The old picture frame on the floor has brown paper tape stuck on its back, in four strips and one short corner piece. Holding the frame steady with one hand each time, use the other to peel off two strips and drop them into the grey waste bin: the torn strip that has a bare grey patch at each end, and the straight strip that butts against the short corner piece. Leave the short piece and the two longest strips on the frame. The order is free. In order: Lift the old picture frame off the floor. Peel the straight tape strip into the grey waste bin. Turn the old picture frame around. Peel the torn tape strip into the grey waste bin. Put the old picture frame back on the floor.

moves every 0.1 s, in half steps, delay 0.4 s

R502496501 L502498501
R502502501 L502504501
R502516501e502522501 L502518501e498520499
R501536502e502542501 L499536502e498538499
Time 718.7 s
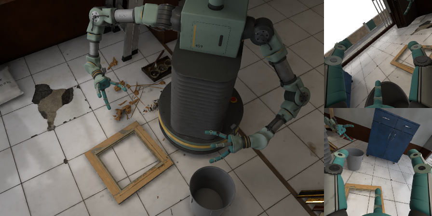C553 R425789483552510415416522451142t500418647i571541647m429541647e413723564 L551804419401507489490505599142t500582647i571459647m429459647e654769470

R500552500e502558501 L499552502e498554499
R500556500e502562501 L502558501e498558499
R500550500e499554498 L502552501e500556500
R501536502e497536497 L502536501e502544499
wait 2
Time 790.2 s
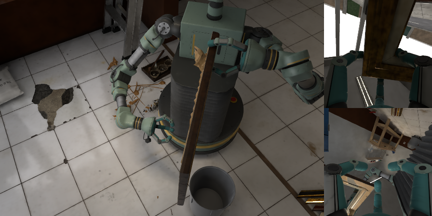C553 R503776426597502476524486596051t500466633i529516632m471516633e434778510 L531645412403499524484577438076t500551646i534478646m457484646e627698421

R495346496511498497500t500501500m501499500 L484546499509500498500
R502344499511498497500i499499500 L484546499509500498500
R506344500511498497500 L484544497509500498500
R508346500511498497500 L486544498509500498500
R511346499512498495500 L486542498509500498500
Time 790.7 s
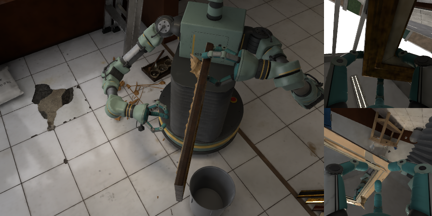C553 R499747425598502478522477595049t500467633i528516632m472516633e427766503 L527655411403499524485583445076t500551646i534478646m457484646e628705421

R511346499512498495500 L487540500509500498500
R513348500512500495500 L487534500509500498500
R510360501509500497500 L489528501507502498500e492530498
R510378501509500498500e506436452 L491522502504502499500
R506404502507500498500e507450462 L493516502
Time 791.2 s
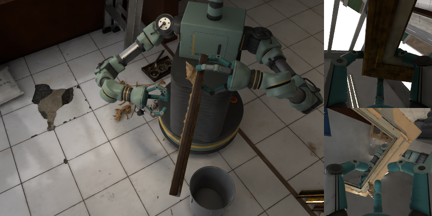C553 R500716424598502479520469593048t500468633i527516632m472516633e423751493 L524665410403499524487588453076t500551646i535478646m457484646e628711420

R506428502 L496510501500500500500
R504456501 L499504502
R503476503
hold
L501496502
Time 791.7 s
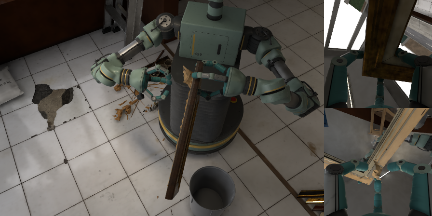C553 R501693424598501480519463591048t500468633i527516632m472516633e424738485 L522670410403498525488590459076t500551646i535478646m457484646e627716420

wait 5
R503498503
hold
hold
R501498502
R501498502500498500500
hold
R503492503500500500500
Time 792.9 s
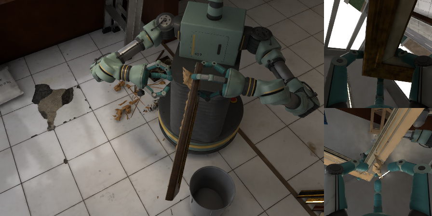C553 R502691424598501480519463591048t500468633i527516632m472516633e424737484 L522671410403499525488591459076t500551646i535478646m457484646e628716420

R508484502502504499500
R513476504502506499500
R515472505502506499500
R517470505502506501500
R517472505502506501500
R513476504502506501500
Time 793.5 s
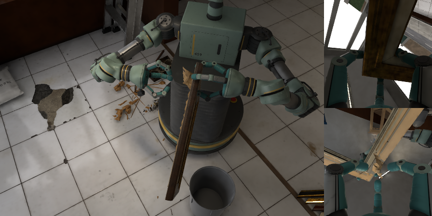C553 R502690424598501479520462590048t500468633i527516632m472516633e424736483 L522671410403499525488591459076t500551646i535478646m457484646e628716420

R509482505
hold
hold
hold
R503502505484500504500t500498502i503502503m498502503
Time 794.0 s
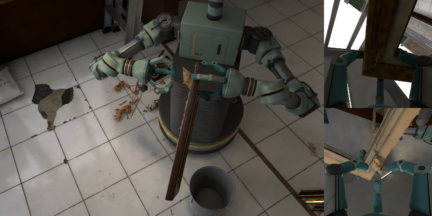C553 R505685424597501475523460589048t500468633i527516632m472516633e424733482 L522671410403499525488591459076t500551646i535478646m457484646e628716420

R505506506469500507500t500497503i504503505m496503505
R508510507455500511500t500496505i505503506m496503506
R510510507450500512500t500497504
R515510507448500513500
R520510504448500513500i500500501
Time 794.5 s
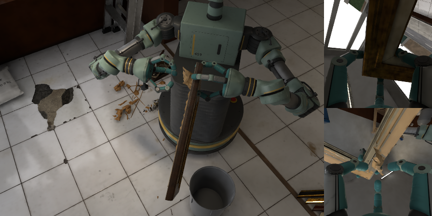C553 R505685424597501475524466591052t500466635i530517635m470517635e424733483 L522671410403499525488591459076t500551646i535478646m457484646e628716420

R525508499450500514500
R532506497452498513500
R544502494461498511500t500499501
R553500491475500507500
R553498491486500504500
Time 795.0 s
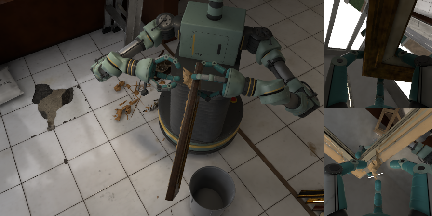C553 R508688425597501474526501597059t500464639i533519639m468519639e425737482 L522671410403499525488591459076t500551646i535478646m457484646e628716420

R544498492t500502498i497498497m502498497
R531498495t500503498i497498499m503498499
R522500496t500509496i489494496m510494496
R516500496t500502497i497498495m503498495
R513500500t500501496
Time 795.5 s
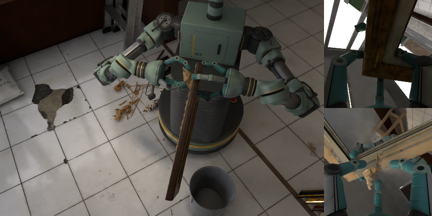C553 R517688423597501475525520595058t500463639i532519639m468519639e430737476 L522671410403499525488591459076t500551646i535478646m457484646e628716420

Rt500499497
Rt500500499
R503498503
Rt500503499i496498500m504498500
Rt500504499
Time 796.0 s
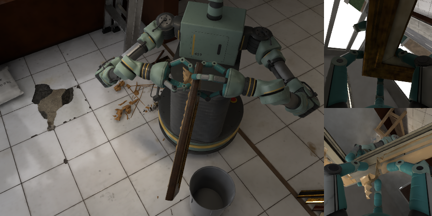C553 R520689422597501475525520595047t500468634i527515633m473515633e431737475 L522671410403499525488591459076t500551646i535478646m457484646e628716420

Rt500504499i496498500m504498500
Ri496498500m504498500
Rt500506500i496497500m504498500
Ri496497500m504498500
Ri496497500m504497500
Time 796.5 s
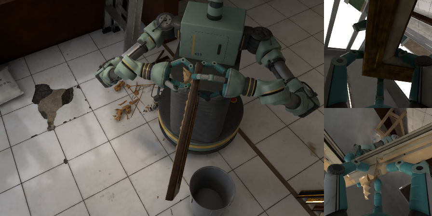C553 R521689422597501475525520595040t500471633i524514633m476514632e431737474 L522671410403499525488591459076t500551646i535478646m457484646e628716420

Rt500503500i495498500m504497500 L501494504498500501500
Rt500503500i495498500m504497500
Rt500503500i495498500m505497500
Rt500504500i496497500m505497500
Rt500504500i496497500m505497500
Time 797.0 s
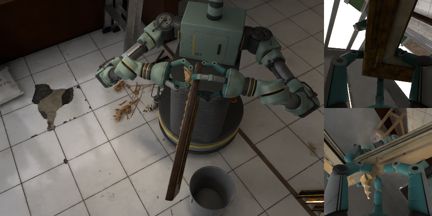C553 R521689422597501475525520595028t500477633i518510633m480511633e431737474 L522671410403499525488590459076t500551646i535478646m457484646e628716420

Rt500504500i496497500m505497499
Rt500504500i495498500m505497499
Rt500505500i495498500m506497499
Rt500505500i495497500 L499496502
Rt500505500i495497500m505497500
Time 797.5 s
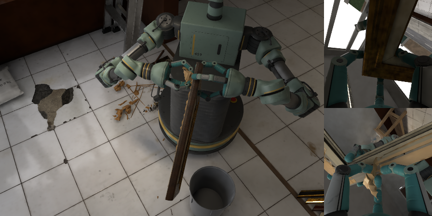C553 R521689422597501475525520595016t500483633i512507633m485508634e431737474 L522671410403499525488591459076t500551646i535479646m457484646e628716420

Rt500505500i495497500m504497500
Rt500505500i495497500m504497500
Rt500506499i495497499m505497499
Rt500501499m506497499
Ri498498498m506496498
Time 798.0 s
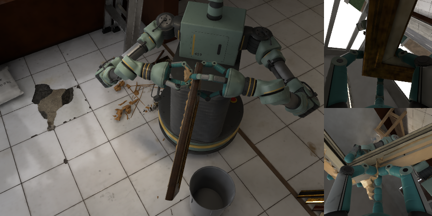C553 R521689422597501475525520595002t500489633i506503633m492505633e431737474 L522671410403498525488591460076t500551646i535478646m457484646e628716420

Rt500507495i492495493m507496494
Rt500516489i482490483m516491484
Rt500522482i474486471m524486473
Rt500523480i473484467m525485469
Rt500522481m525484471
hold
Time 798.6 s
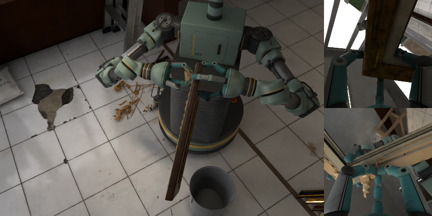C553 R521689422597501475525520595000t500490634i505502635m494504634e431737474 L522671410403498525488591460076t500551646i535478646m457484646e628716420

Ri473484468
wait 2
R496504507 L501494504
R492512512 L503490505495500503500
R490526520498500499500 L503486505493500502500
R490538526498500501500 L505482504
R493552531496500501500 L507478504491500503500
R494564534 L509474505
R500574535495500503500 L511472505491500503500
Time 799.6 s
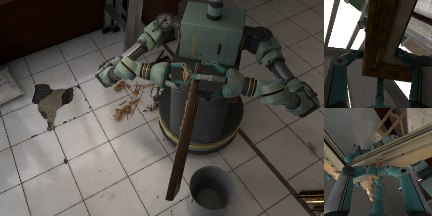C553 R520691423597501475525520595000t500491633i505504634m495504633e430739476 L522670410403498525488591459076t500551646i535479646m457484646e628716420

R502580536495500503500 L511472505491500502500
R502580534495500503500 L511472505491500502500
R503574532495500503500 L509472505491500502500
R501552523
R502528515 L504486501
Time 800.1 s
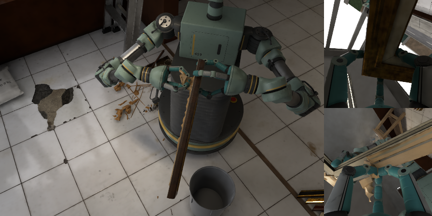C553 R519703429597501474525524594000t500491633i504504634m495504633e427748484 L523667410403498525487589456076t500551646i536479646m458484646e628714420

L503492503
hold
R501502502
hold
hold
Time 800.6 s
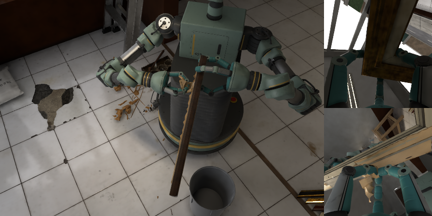C553 R519712433597501474525526593000t500491633i504504634m495504633e426754491 L524664410403498525487588454076t500552646i536480646m458484646e628712420

R502516507500500500500 L506488502496500501500
R504534514498500499500e507532519 L508482502493500502500
R506560521498500501500e509548534 L510474503
R507576525496500501500e509556545 L511470505491500502500
R508590528495498503500 L510466503489498503500
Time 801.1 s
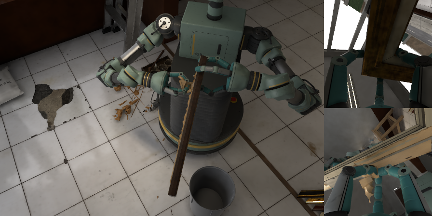C553 R519713433597501474524527593000t500491633i505504634m495504633e426755491 L524664410403498525487588454076t500552646i536480646m458484646e628712420

R508594528493500502500 L510468503
R507596525493500502500 L511468505489500501500
R508596523495500503500 L511468505489500501500
R508596521495500503500 L511466505489500503500
R507598519495500503500 L511466503489500503500
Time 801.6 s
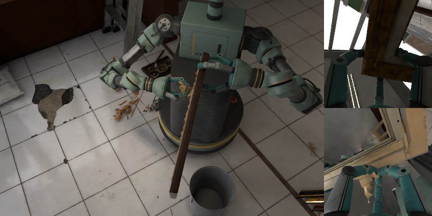C553 R520727437597501474524530592000t500491633i505504634m495504633e428764499 L526660411403498524486586451076t500552646i537481646m459484645e628710420

R507600517495498503500 L510466503489500503500
R506600514495498503500 L511466503489500503500
R505600512495500503500i473484468 L511466505489500503500
R503600509495500503500 L511466503489500503500
R504602507495500503500 L512464502488498505500
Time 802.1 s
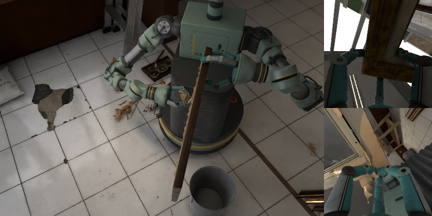C553 R522746441597500474524534591000t500491634i505503634m495504633e431774510 L528655411403498524485584447076t500553646i538482646m460484645e628706420

R503602505495500503500 L512464502487498502500
R503604503495500503500m525485470 L511462503486498504500
R502604501494500505500 L511462503486500504500
R501606498494500505500 L512462502486500504500
R499606496494500505500 L512462502486500504500
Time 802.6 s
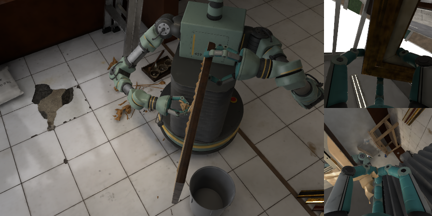C553 R523765442597500475523539589000t500491634i505503634m495504634e435782518 L530651412403498525484582444076t500554646i538483646m461485645e628703421

R498606493 L511460503486498504500
R498606493497500503500 L511460503486498504500
R497608491497500503500 L512460502486498506500
R501492502500500500500 L501496502496500501500t500454488m545517478
R501448504
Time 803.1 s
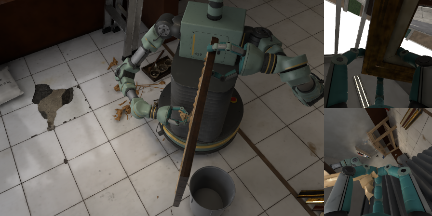C553 R523784441597500475523543587000t500491634i505503634m495504634e441787522 L531646412403499525484579441076t500555646i538483646m461485645e627700421

hold
L495506503496500499500
hold
L499498504493500502500
R500494500500500500500
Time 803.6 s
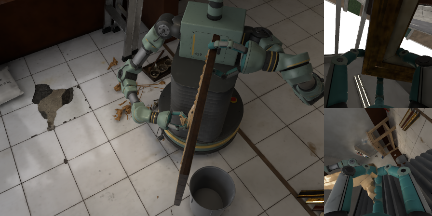C553 R523787441597499475523544587000t500491634i505503634m495504634e442788522 L531646412403499525484580442076t500552646i534478646m458484646e628699421

L501498504493500502500
hold
hold
hold
hold
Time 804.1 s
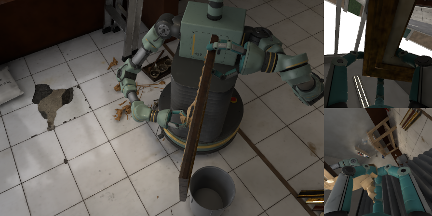C553 R523786441597499475523544587000t500491634i505503634m495504634e442788522 L531646412403499525484579441076t500551646i533477646m457484646e627699421

R494510513
R487522523
R479534533
R477536535
R481528528
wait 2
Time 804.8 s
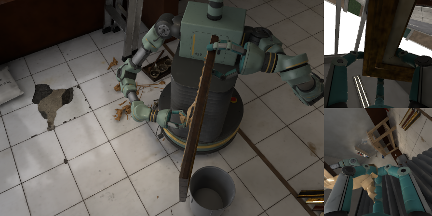C553 R522788442597499475523544587000t500491634i505503634m495504634e442788524 L531646412403499525484579441076t500551646i533477646m457484646e628699421

hold
hold
hold
R485474481
R468446459
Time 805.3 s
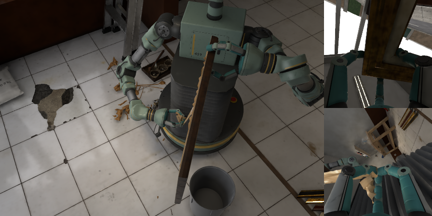C553 R519792446597499475523545587000t500490634i505503634m495504634e441788528 L531647412403499525484579441076t500552646i535479646m458484646e628700421

R446428438
R430428429
R420434426
R418438425
R420438426
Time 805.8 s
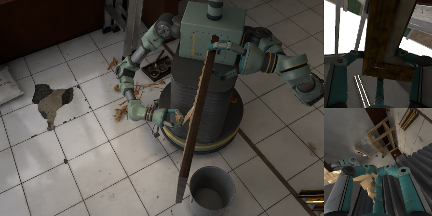C553 R515786441597499475523544587000t500491634i505503634m495504634e439786524 L531646412403498525483579441075t500551646i534478646m457484646e628700421

R421438428
R426446434
R433458444
R444478458
R454496472
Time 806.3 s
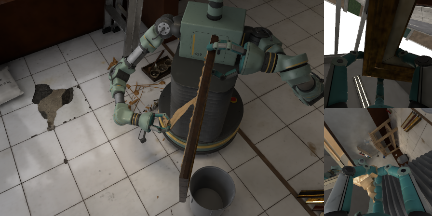C553 R499774426597499475523544587000t500491634i505503634m495504634e433777511 L531646412403499525484579441076t500551646i533478646m457484646e628699421

R463512483
R469518491
R473522494
R476520495
R482514497
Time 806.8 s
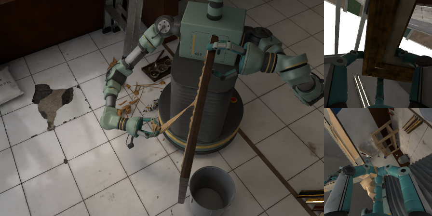C553 R488770418597499475523544587000t500491634i505503634m495504634e432772503 L531646412403499525484579441076t500551646i534478646m458484646e628700421

hold
hold
hold
hold
hold
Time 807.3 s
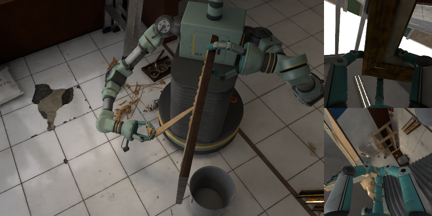C553 R484774416597499475523544587000t500491634i505503634m495504634e432771501 L531646412403498525483579441076t500551646i534478646m458484646e628700421

hold
hold
R494504500
R488510498
R480516496
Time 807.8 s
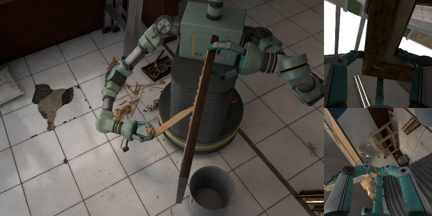C553 R483774416597499475523544587000t500491634i505503634m495504634e432771501 L531646412403499525484579441076t500551646i534478646m458484646e628700421

R480518496
R478518496
R480516496
R486510498
hold
hold
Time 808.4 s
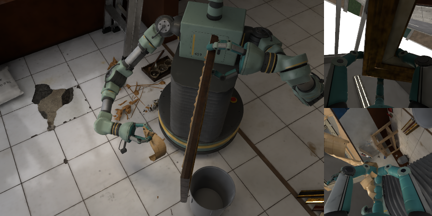C553 R480778416597499475523544587000t500491634i505503634m495504634e432771500 L531646412403499525484579441076t500551646i533477646m457484646e628699421

hold
hold
hold
hold
hold
